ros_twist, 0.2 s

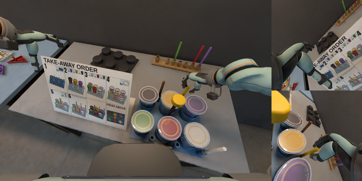R 393 -237 172, 0 1 -100, 87 50 0, 21, tips 12 22 104, 20 56 105, 5 56 105. L 417 294 325, 0 0 -100, -97 24 0, 81, tips 13 24 95, 18 -102 96, 3 -103 97. Base. Head 0 52. Camera 108 0 583, 56 0 -83, 0 -100 0

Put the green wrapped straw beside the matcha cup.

right_twist: {linear: {x: 0.001, y: 0.000, z: 0.043}, angular: {x: 0.00, y: 0.00, z: 0.00}}
right_gripper: {position: 0.022}
right_thumb: {thumb_x: 0.000, thumb_y: 0.000, thumb_z: 0.000}
right_index: {index_x: 0.000, index_y: 0.000, index_z: 0.000}
right_middle: {middle_x: 0.000, middle_y: 0.000, middle_z: 0.000}
left_twist: {linear: {x: 0.000, y: 0.000, z: 0.000}, angular: {x: 0.00, y: 0.00, z: 0.00}}
left_gripper: {position: 0.081}
left_thumb: {thumb_x: 0.000, thumb_y: 0.000, thumb_z: 0.000}
left_index: {index_x: 0.000, index_y: 0.000, index_z: 0.000}
left_middle: {middle_x: 0.000, middle_y: 0.000, middle_z: 0.000}
cmd_vel: {linear: {x: 0.000, y: 0.000}, angular: {z: 0.00}}
head: {pan: 0.00, tilt: 0.00}
